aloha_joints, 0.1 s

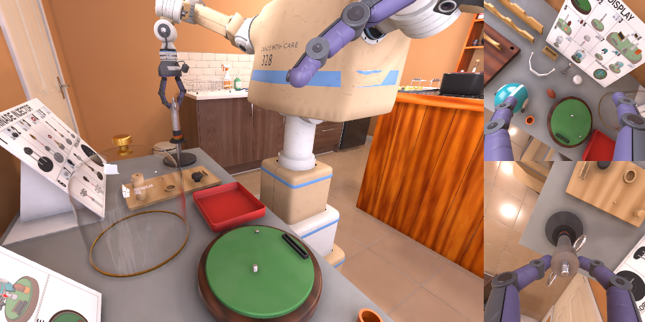R joints 130 53 -125 125 -75 17 131, 317 -346 1015, 0 0 -100, 90 43 0, 29, tips 0 -22 145, 0 23 146. L joints 19 112 3 140 -66 2 -87, 345 436 1114, 55 3 -83, 54 -78 33, 126, tips 0 75 146, 0 -74 147. Torso joints 535. Base. Camera 520 516 1139, -46 -80 -39, -87 50 1
[0.333, 1.960, 0.044, 2.441, -1.157, 0.042, -1.518, 1.00, 0.000, 0.075, 0.146, 0.000, -0.074, 0.147, 2.277, 0.929, -2.187, 2.187, -1.307, 0.298, 2.295, 0.23, 0.000, -0.022, 0.145, 0.000, 0.023, 0.146, 0.535, 0.000, 0.000, 0.000]

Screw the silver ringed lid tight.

[0.333, 1.960, 0.045, 2.441, -1.157, 0.042, -1.518, 1.00, 0.000, 0.075, 0.146, 0.000, -0.074, 0.147, 2.267, 0.931, -2.176, 2.183, -1.316, 0.296, 2.430, 0.11, 0.000, 0.011, 0.128, 0.000, -0.024, 0.117, 0.535, 0.000, 0.000, 0.000]
